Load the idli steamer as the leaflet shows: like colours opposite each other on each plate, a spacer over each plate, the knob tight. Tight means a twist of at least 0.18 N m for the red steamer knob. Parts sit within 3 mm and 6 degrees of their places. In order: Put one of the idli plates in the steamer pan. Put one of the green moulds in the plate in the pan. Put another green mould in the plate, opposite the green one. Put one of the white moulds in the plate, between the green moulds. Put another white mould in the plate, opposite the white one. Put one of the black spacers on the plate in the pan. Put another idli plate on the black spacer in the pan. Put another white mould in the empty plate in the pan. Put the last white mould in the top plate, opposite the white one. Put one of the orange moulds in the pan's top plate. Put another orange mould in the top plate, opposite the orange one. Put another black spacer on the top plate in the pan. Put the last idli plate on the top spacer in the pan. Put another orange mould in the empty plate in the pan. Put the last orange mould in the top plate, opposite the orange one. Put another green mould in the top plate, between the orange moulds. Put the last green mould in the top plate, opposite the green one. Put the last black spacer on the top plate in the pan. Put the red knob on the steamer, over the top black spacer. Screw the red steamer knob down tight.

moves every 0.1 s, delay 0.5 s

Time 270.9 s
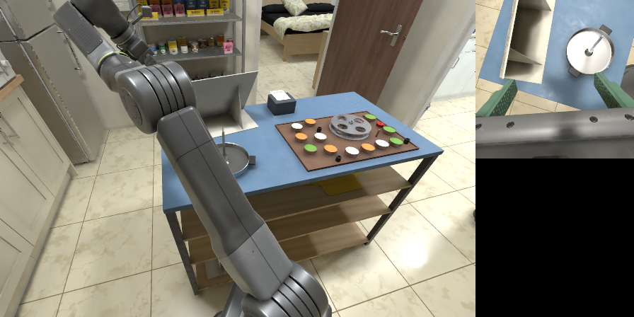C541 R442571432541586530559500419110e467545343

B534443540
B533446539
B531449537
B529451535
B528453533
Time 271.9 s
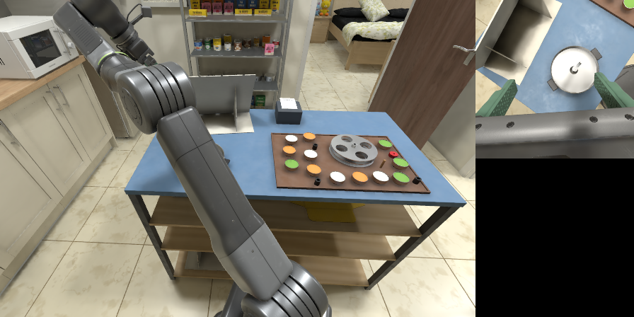C541 R442571432541586530559500419110e469545343

B516473519
B513477516
B511481514
B509484511
B506488508
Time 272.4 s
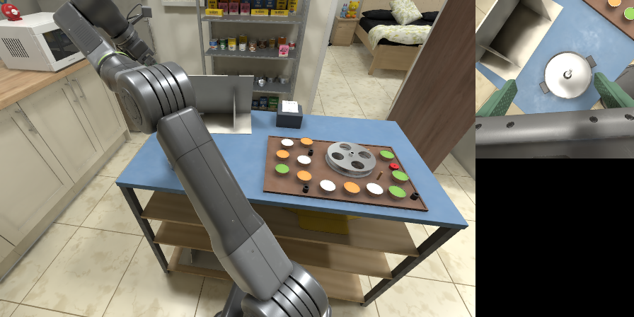C541 R442571432540586530559500419110e469545342

B504492505
hold
hold
hold
hold
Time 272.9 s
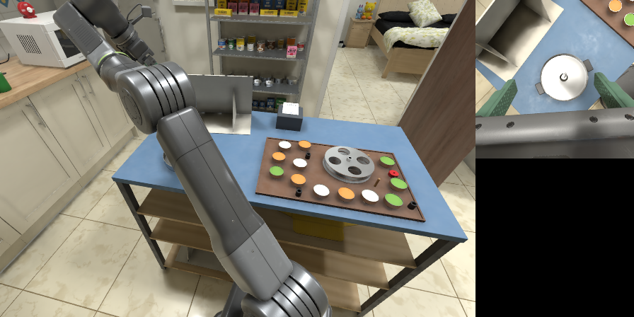C541 R442571432540586530559500419110e468546342

hold
R511498498499501501500
R522497497498502503500
R537500495497504505500
R546505493495505507500
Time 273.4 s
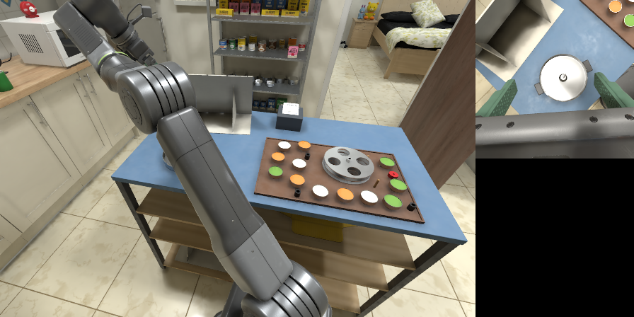C541 R443571432541586530559500419110e469545342

R551509493495505508500
R551510493495505508500
R551511493495505508500
R551512494496506508500
R551513494496506507500
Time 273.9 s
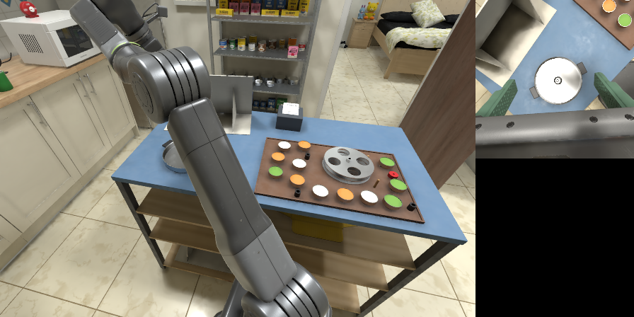C541 R456572431536590524555500416110e481536339

R550513493496505507500
R550513493496505508500
R550513493496505508460
R550513493496505508460
R550514494496506508460
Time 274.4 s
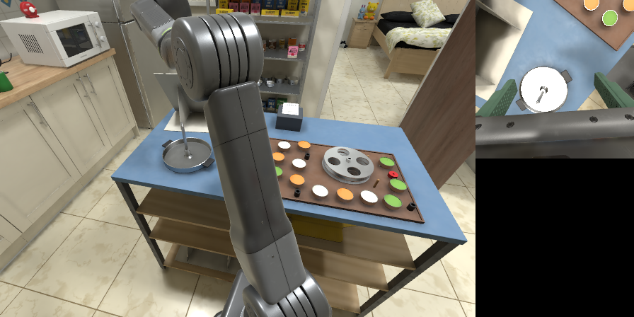C541 R481578428525596514547501412110e496527333

R550514494497506508500
R550514494497505508460
R550514493497505508460
R549515493497505508469
R549516493498505508500
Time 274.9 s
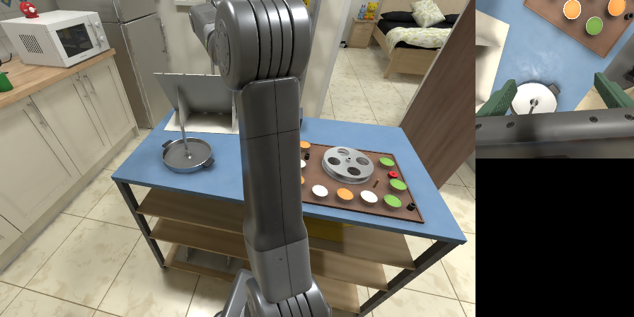C541 R508586425511599505538500408110e510522330

R549515494498505508500
R549515494498505508500
R549515494498505508500
R549516493498506508500
R548516493498506508500
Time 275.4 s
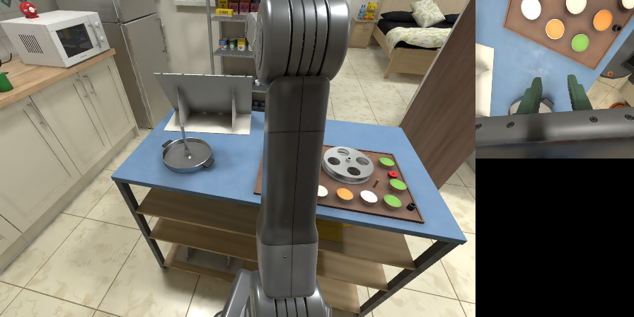C541 R534594422495600499529500404036e521521331

R548516493498505508500
R548517494499505508500
R547518494499505508500
R547518494499505508500
R547518494499505509500
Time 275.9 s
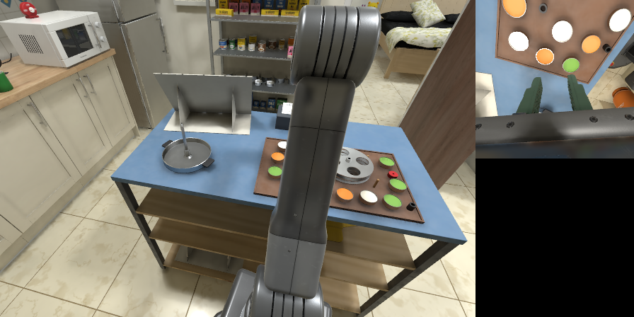C541 R561603419479598496519500402036e534525337

R547519494499505509500
R545520494499505508500
R542520494500505507500
R531518496500504506500
R519514497500503504500
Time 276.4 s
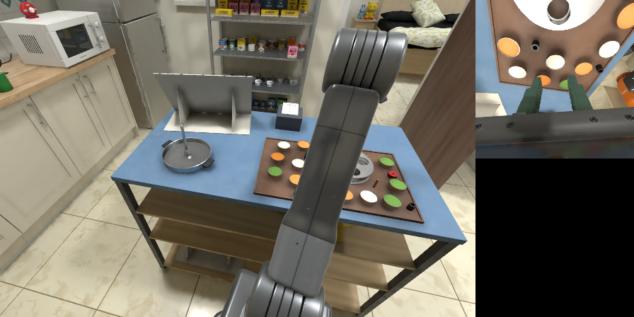C541 R589614415462592497508500400036e555536346

R508508498500502502500
hold
hold
hold
R499499500
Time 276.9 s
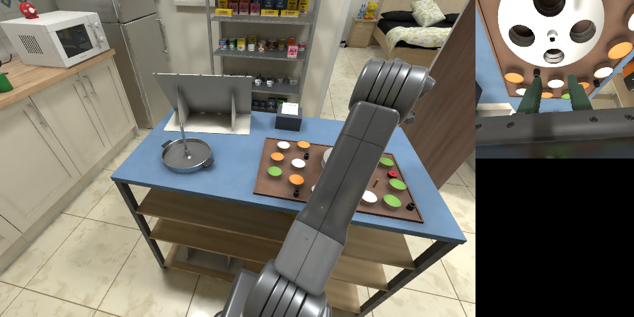C541 R607623413451587499501500400036e570547350

R499500500
R499506500
R499515500
R499526500
R499533500
R499531499
R499525499
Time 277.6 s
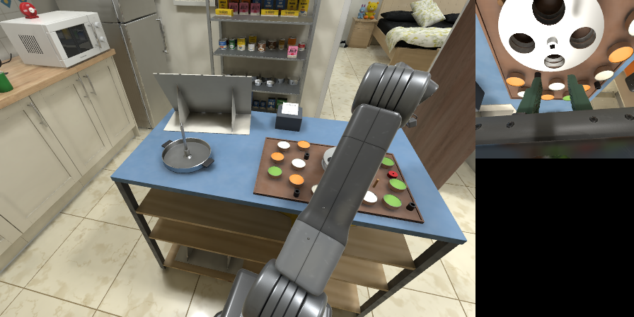C541 R609625413450587500500500400036e572549351

R499518499
R499512500
R499505500
hold
hold
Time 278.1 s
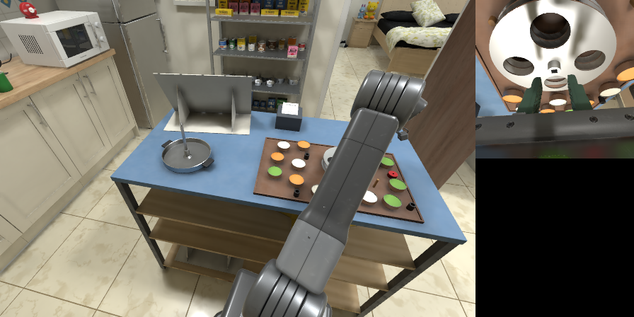C541 R609640413450586500500500400036e574553354

R499499499500500500464
hold
hold
hold
R499498499
R498492500
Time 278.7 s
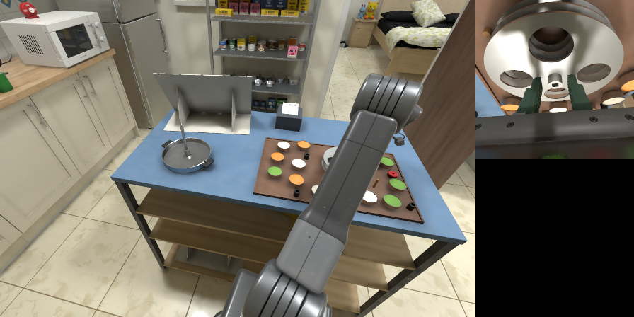C541 R609645413450587500500500400036e575555355

R495484500
R481478501500502500500
R466477503500504500500
R455478504500504500500
R451480504500505500500
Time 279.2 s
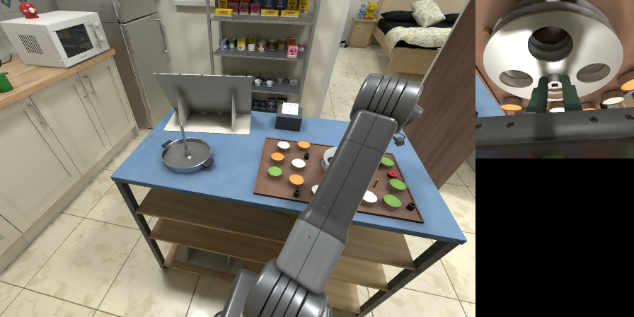C541 R609644413450586500500500400019e575555355

R449482505500505500500
R448483505500505500500
R448483505500505500500
R449483504500505500500
R449484504500505500500
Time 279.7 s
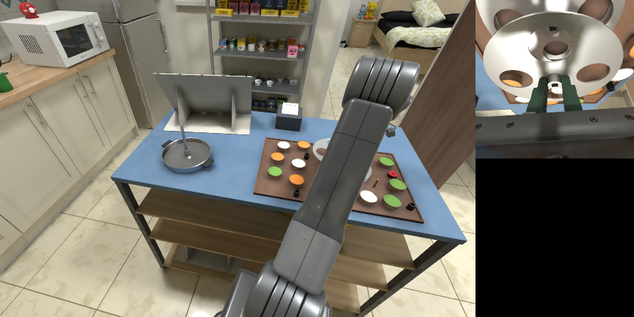C541 R594634415450587503494500400019e567545351

R448485505501505501500
R448485505501506501500
R449486505500506500500
R448486504500505500500
R448486504500505500500
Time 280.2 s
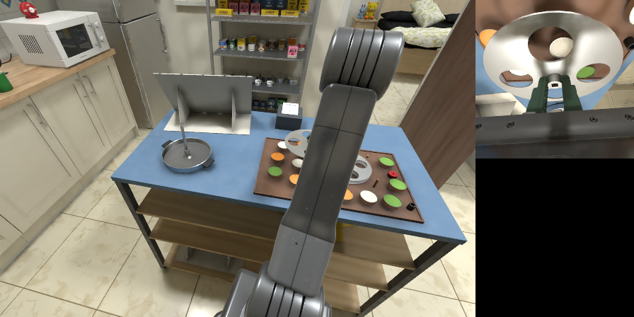C541 R563624418451587508484500401019e547531343

R448486505500505500500
R448487505500505501500
R449487505501505501500
R449488504501505500500
R448488504500505500500
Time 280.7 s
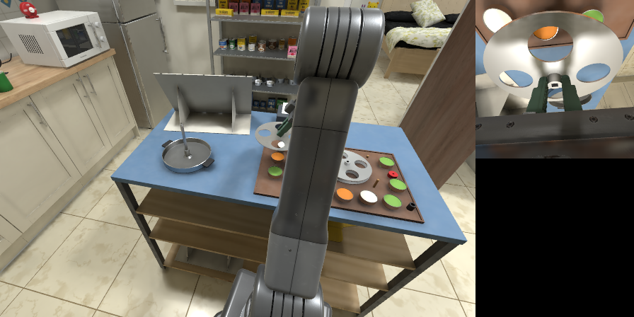C541 R538618421452587513475500403019e536525337

R448489504500505501500
R449489505500505501500
R448489504501505500500
R448490504501505500500
R448491504500505500500
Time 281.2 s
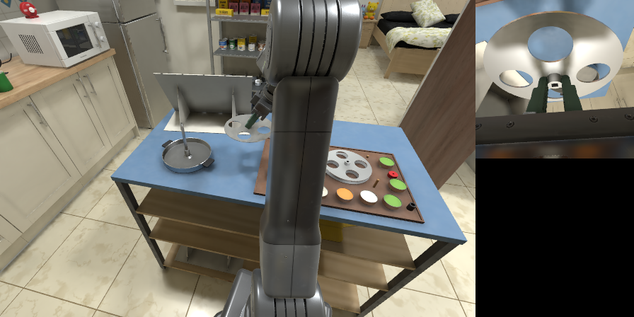C541 R510612425454587517465500406019e524521331

R448492505500505501500
R448494505500505501500
R449497504501505500500
R452500504501505500500
R464504502500504501500
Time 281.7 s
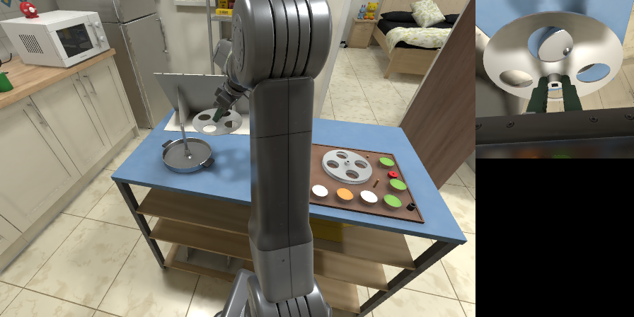C541 R479606428456587522455500410019e512521329

R479509501500503501500
R492506500
hold
hold
hold
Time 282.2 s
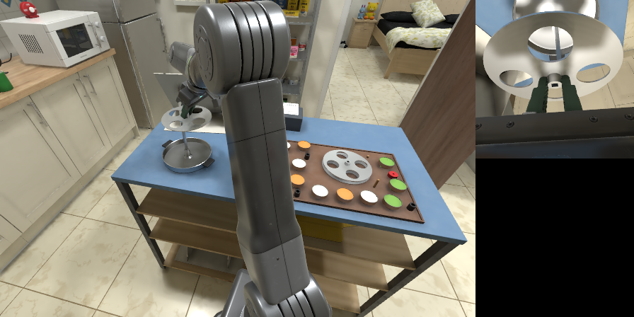C541 R454606431458587526448500415019e504523330

hold
hold
R501498498
hold
R501498498
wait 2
R501504500
R500509500
R500512500500501500500
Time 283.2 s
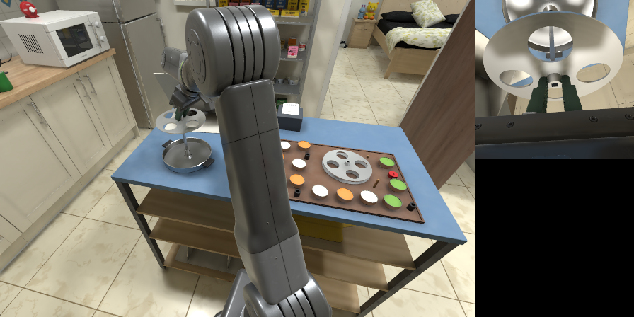C541 R451608431458587527447500416019e501524332

R500511499
R501511499
R501513499
R501521499
R501530499
R501537499
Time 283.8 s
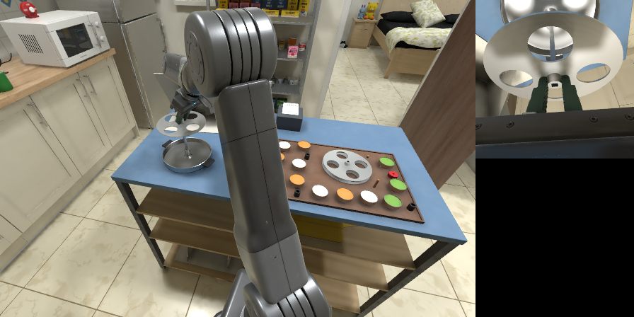C541 R451612432458587527446500416019e500525333

R501540499
R501538499
R501534498
R500523498
R500514498500500500513
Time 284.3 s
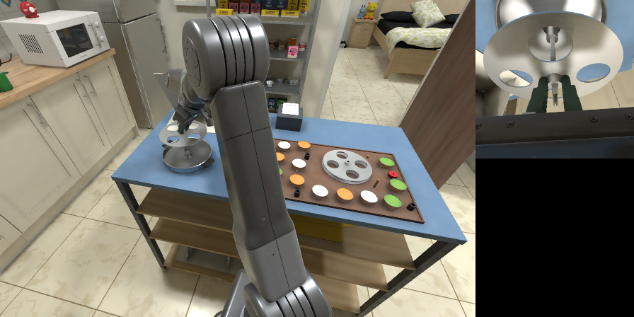C541 R451625432458587527446500416019e498528337

R501505499
hold
hold
hold
hold
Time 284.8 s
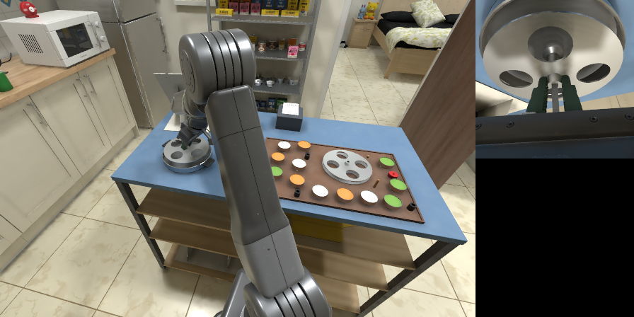C541 R451643432458587527446500416019e494534345

R503488497500498499500
R509478495499495497500
R526473491498491495500
R542476486496488493500
R552483482496487492500
R554491481496487492534
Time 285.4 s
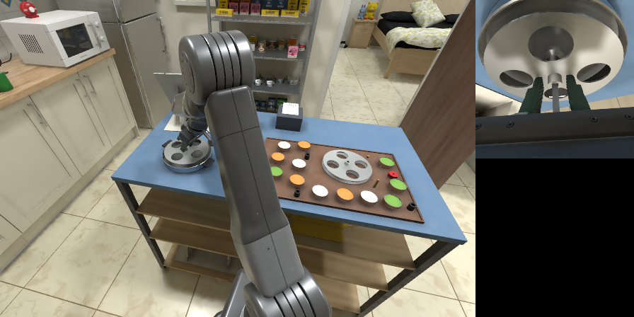C541 R451643432458587527446500416032e494534345

R556496481497487491500
R557499481497487491500
R557502479497487491500
R557504480498486491500
R557506480499486490500
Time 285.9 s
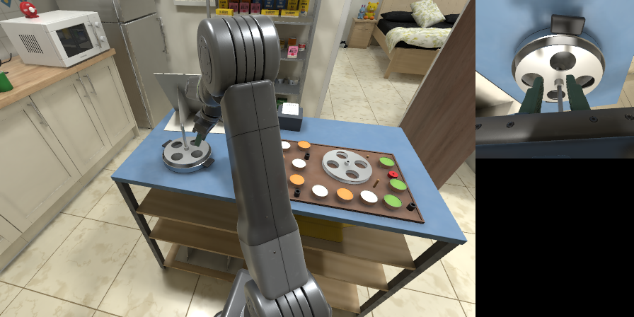C541 R472632424465593513465500406032e505527339

R557508480499487490500
R556510480499487490500
R556512481500486490500
R555515481501486491500
R551516482501488491500
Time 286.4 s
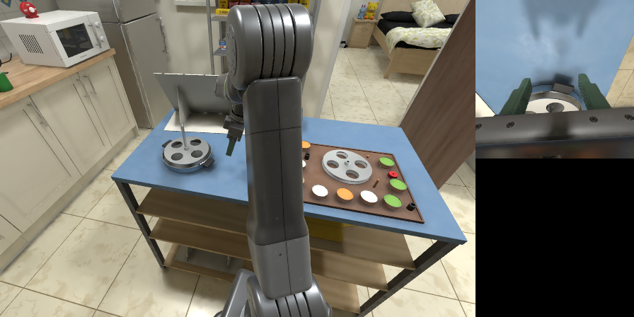C541 R502633414479598503490501401066e514524335

R538517486501490492500
R524516491500493495500
R512510495500496497500
R504503498
hold
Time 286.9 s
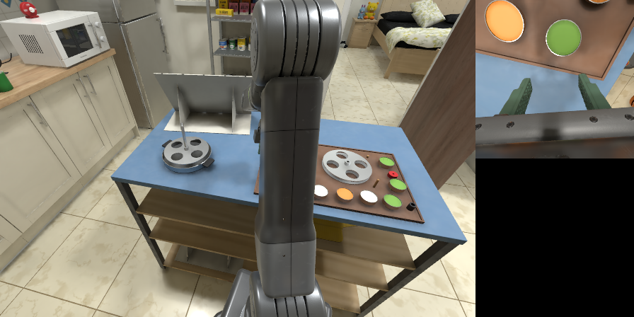C541 R531640404495600500514501401066e521523334

hold
hold
hold
hold
hold
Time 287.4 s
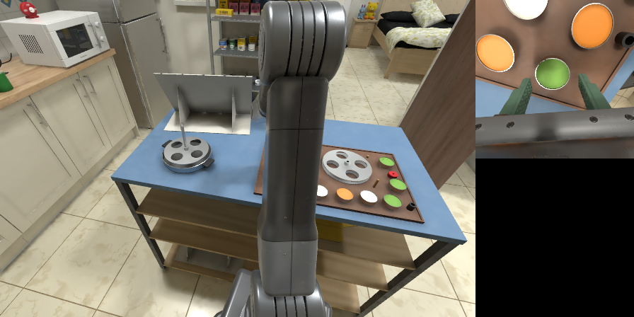C541 R538645402500600500521500402066e523523335

hold
R501507501
R503515502
R503517502
R501514500
R500507499
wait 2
R500499499500500500460
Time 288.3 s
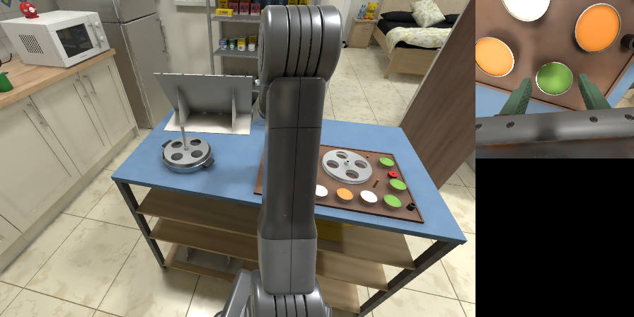C541 R538649403500600500521500402066e523525338

R500500499500500500460
R500500499500500500460
hold
R501499499501500500460
R501499499501500500490
R500493499500500500490
R499483499500500500490
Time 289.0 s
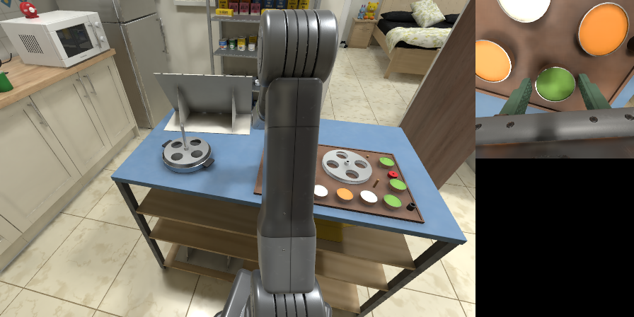C541 R538652403500600500521500402066e523526341

R493474506
R484467516
R475467526
R470472532
R466478534
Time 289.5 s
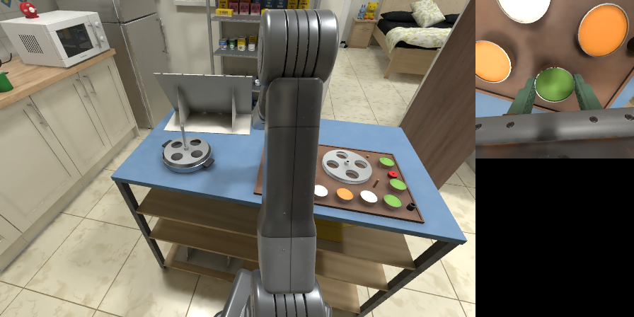C541 R538651403500600500521500402052e523526340

R463482534
R462484533
R461487533
R460488532
R458490530
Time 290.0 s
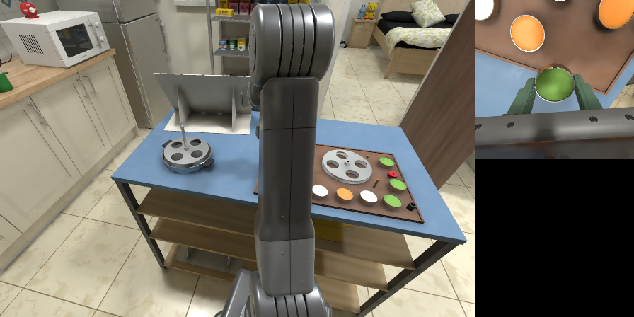C541 R529636414500600500521500402052e519525338

R457491529
R456492527
R455493525
R453495523
R451497519
